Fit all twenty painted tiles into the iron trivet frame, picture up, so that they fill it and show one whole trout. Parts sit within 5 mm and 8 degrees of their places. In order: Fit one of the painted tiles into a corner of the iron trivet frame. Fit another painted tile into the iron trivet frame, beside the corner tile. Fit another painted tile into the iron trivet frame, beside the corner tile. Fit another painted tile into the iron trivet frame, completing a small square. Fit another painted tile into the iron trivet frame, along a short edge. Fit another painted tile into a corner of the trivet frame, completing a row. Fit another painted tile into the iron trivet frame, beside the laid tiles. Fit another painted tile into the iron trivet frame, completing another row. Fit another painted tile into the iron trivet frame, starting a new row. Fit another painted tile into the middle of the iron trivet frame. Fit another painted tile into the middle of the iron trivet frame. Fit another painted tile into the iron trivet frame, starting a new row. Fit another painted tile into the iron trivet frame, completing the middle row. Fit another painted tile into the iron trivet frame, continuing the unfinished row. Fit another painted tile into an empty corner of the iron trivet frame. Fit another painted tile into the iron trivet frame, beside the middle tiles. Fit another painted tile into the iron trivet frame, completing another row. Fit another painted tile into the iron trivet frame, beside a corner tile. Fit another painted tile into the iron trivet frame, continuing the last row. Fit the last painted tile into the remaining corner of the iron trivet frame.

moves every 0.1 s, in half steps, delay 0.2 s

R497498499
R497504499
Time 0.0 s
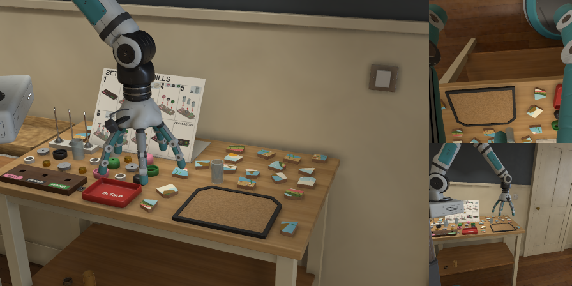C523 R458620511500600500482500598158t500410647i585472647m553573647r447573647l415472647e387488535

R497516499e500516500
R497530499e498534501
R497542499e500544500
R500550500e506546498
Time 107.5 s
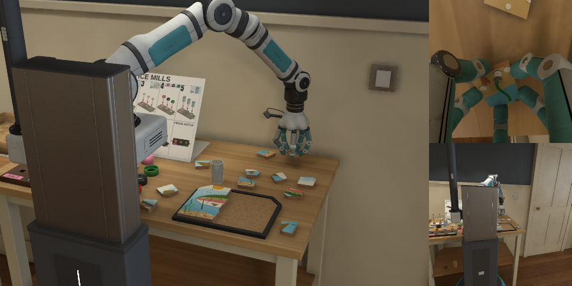C523 R561678654499600501596501526043t500469647i527492646m518522646r483525646l472491647e496550612

R434492393503460505500i490500496m491493495
R434494393502460503500
R434494393502462503500
R434496393502462506500
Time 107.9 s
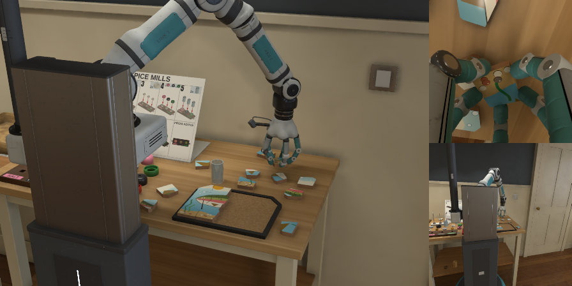C523 R547677630495600503584502554043t500469647i527492646m517522646r482525646l472491647e491536600

R435496394503460505500
R435498394505460504500
R435500391503460505500
R435500391503460505500i490499497m491493496r508488495
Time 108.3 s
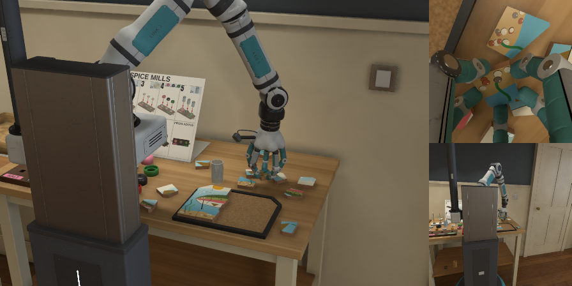C523 R533677606491600504564502576043t500469647i527492646m517522646r482525646l472491647e487528588

R434500393505462504500
R434502393505462504500
R437504393505460504500
R439504396507462503500
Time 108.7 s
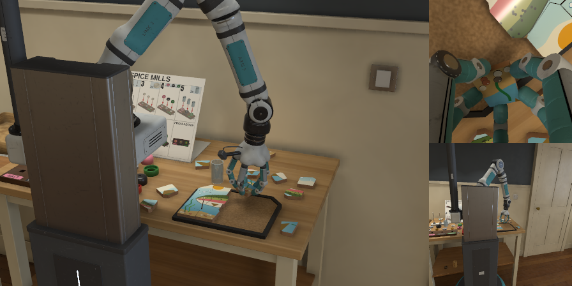C523 R520677585488599505543500590043t500469647i527492646m517522646r483525646l472491647e484524579

R442504404506466501500
R456506428503474501500
R472506456501482502500
R489504481i490498496m490494496r508488494
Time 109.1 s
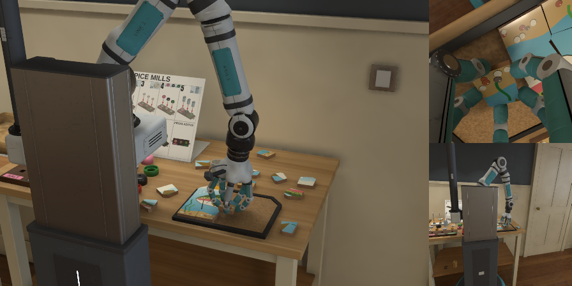C523 R506678562485599507515495599043t500469647i527492646m517522646r483525646l472491647e481521563

R497500495
hold
hold
hold
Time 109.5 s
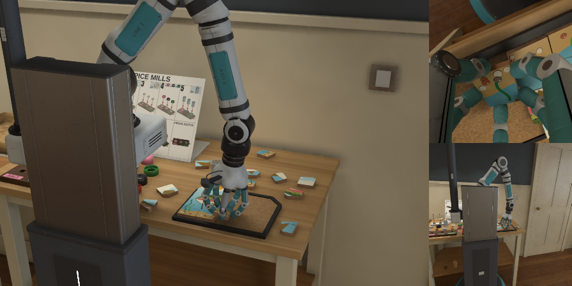C523 R504679560484598507512495599043t500469647i527492646m517522646r483524646l472491647e481521562

hold
R501500502
hold
R501500502
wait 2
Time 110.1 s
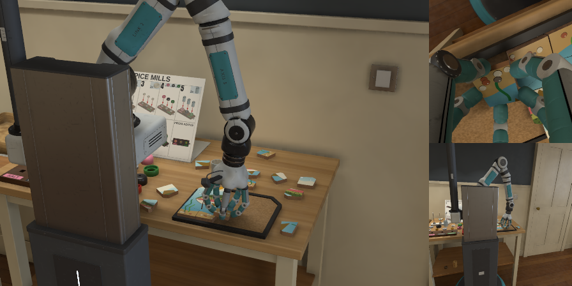C523 R505679560484598506512496599043t500469647i527492646m517522646r483524646l472491647e481522562

R500502500
R500506500501498497500i491497497m490495497r508487494l513504495
R498510501
R498514501
R500514500
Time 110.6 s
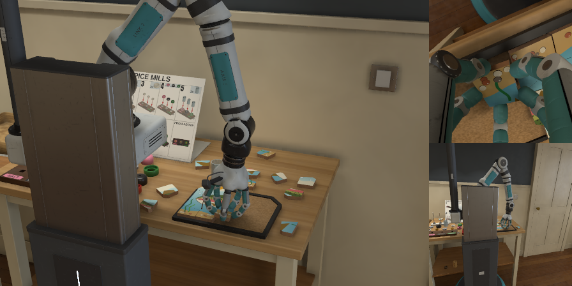C523 R505681560485599506511495599043t500469647i527491646m517523647r482524646l472491647e482523562

R500510500
R494504502
R492500503
R494500502
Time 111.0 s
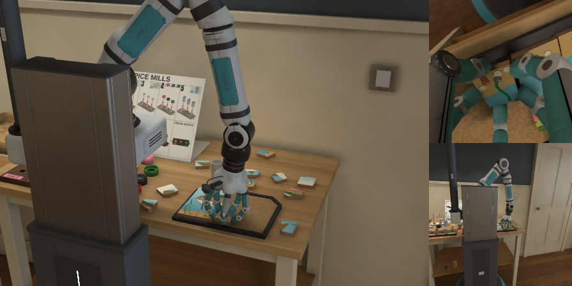C523 R505683560485599506511495599043t500469647i527491646m517522647r482524646l472490647e484524561

R496500501
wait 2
Rt500508497i494499498m494496497r507491495l510504496
Rt500503499i498499499m498499499r502497499l503501499
Rt500499500i501500500m500501500r499500500l499500500
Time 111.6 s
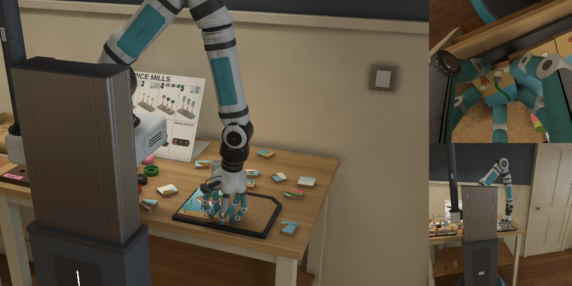C523 R504683560485599507511495599043t500469647i527491646m516522646r482524646l472490647e484524561

hold
Rt500499500i501499500m501501500r500501500
Ri501499500l500500499
Rt500497500i503498500m502503501r499503500l498499500
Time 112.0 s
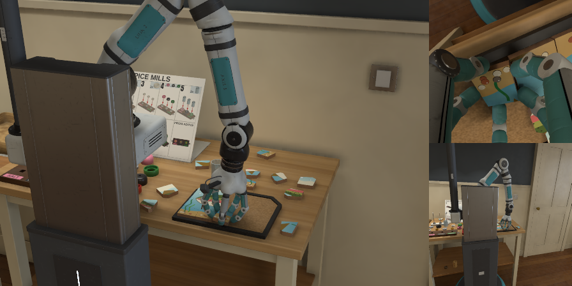C523 R504683560485599507511495599046t500467647i528492646m517523646r480525647l470489648e484524561

Rt500496499i505498500m505507500r498504499l495499499
Rm506508501r498503500
Rt500499500m505508501r499502500l497500500
Rm501502500l499500500
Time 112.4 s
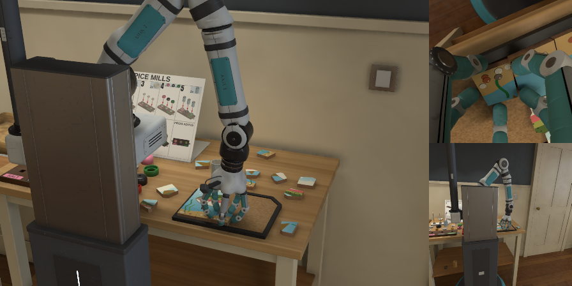C523 R504683560485599506511495599055t500463646i533490646m521528646r479528646l466489647e484524561

Rt500501500
Rm499498500
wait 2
R500488500t500497500i503499500m501502500r498502500l498499500
R501476502m502502500
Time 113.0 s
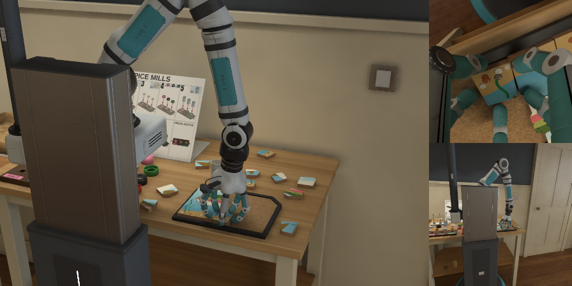C523 R504683560485599506511495599056t500464646i534489646m522530647r479529647l465489647e484524561

R503470508500502500500m501502500r499502500
R510472518497506499500
R527480542496512498500
R545490566496518498500
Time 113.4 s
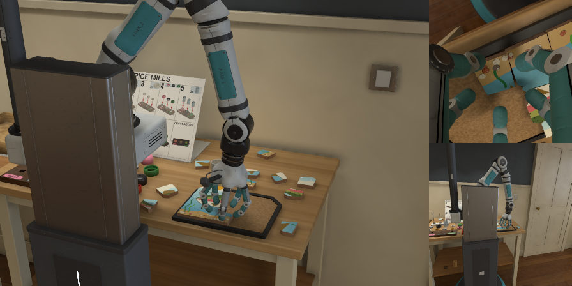C523 R505678562485599506513496599062t500461646i537488646m523531647r477531647l463488647e479520564

R556496583495522496500
R563496592495524493500
R564498597497526495500
R564500597497526495500
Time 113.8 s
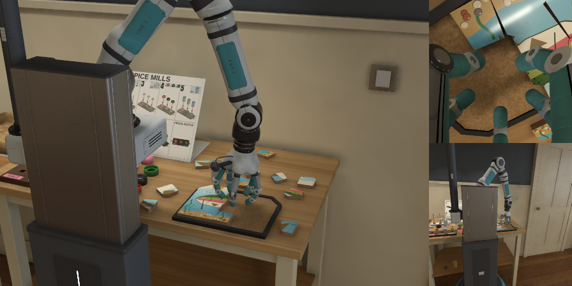C523 R517676579489599504528500596062t500461646i537488646m523531647r477531647l463488647e482521574

R565502596497526492500
R564502594497526492500
R564504594498526494500
R564504594498526494500
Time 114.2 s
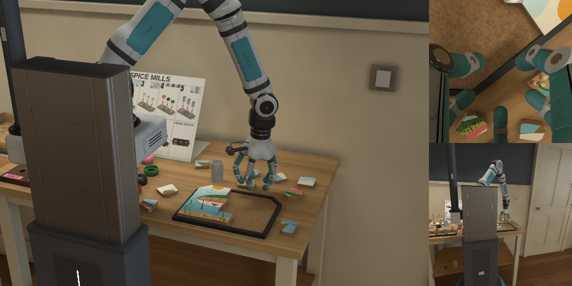C523 R530677598494600502545501589062t500461646i537488646m523531647r477531647l463488647e485525583

R561506589498524494500
R555508581498522494500
R540508558499518496500
R524506535499510496500
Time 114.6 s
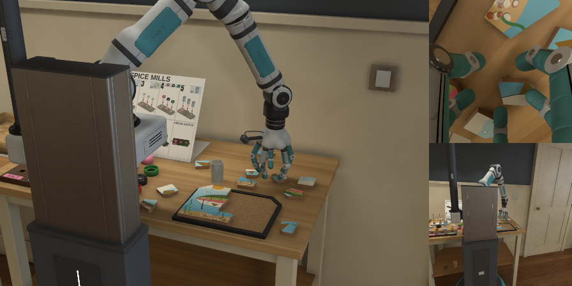C523 R544678619498600500561501579062t500461646i537488646m523531647r477531647l463488647e490532594

R510502515501504497500
hold
hold
hold
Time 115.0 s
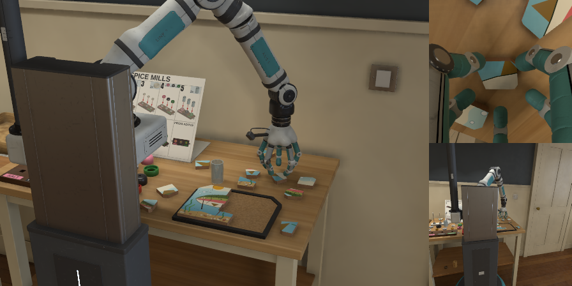C523 R549680626500600500566501575062t500461646i537488646m523532647r477531647l463488647e492537599

hold
hold
R498498497
hold
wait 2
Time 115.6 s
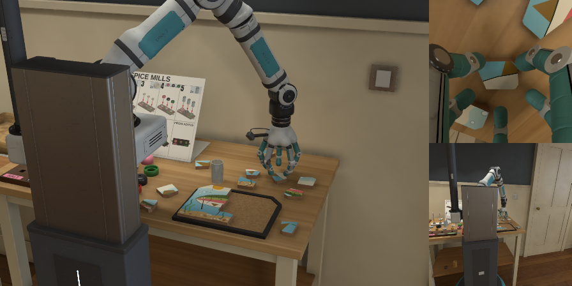C523 R549680625500600500566500575062t500461646i537488646m523532647r477531647l463488647e492537599

R497516499t500503500i498501500m498497500r502497500l504501500
R496532498t500505500i496501500m497495500r503496500l505502500
R496534498r503496500l505502500
R499524498t500505500i496501500m497495500r503496500l505502500
R499512498t500505500i496501500m497496500r503496500l505502500
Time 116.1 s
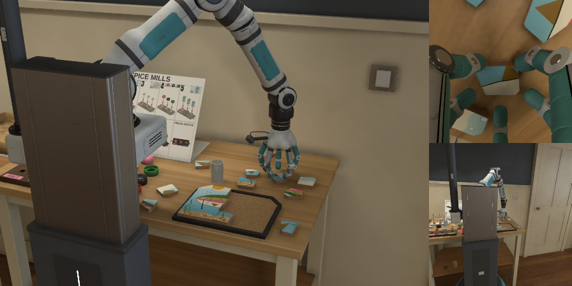C523 R549683625500600500566500575057t500463646i535489646m521529647r479529647l466489647e494539600

Rt500505500i496501500m497496500r503496500l505502500
Rt500499500i496501501m499500500r503496500l500500499
Rt500499500i496501500r500499500l500500499
Rt500501499i499500500m498498499r501499499l502501499
